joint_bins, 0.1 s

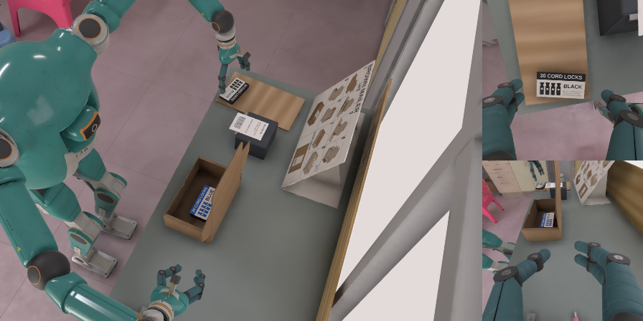R joints 75 52 -12 44 104 -104 9, 608 -286 183, 2 83 -56, 100 -2 0, 36, tips 0 -28 146, 12 26 146, -12 26 146. L joints 88 107 -85 109 -82 57 -82, 450 459 88, 23 -5 -97, -24 -97 -1, 121, tips 0 69 145, 12 -69 147, -12 -68 146. Torso joints 442. Base. Camera 813 -632 1358, -14 52 -84, 93 36 6

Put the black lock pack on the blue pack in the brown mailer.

128 128 128 128 128 128 128 73 128 128 128 128 128 128 128 128 128 124 126 126 127 126 122 128 245 128 128 128 128 128 128 128 128 128 128 128 128 128
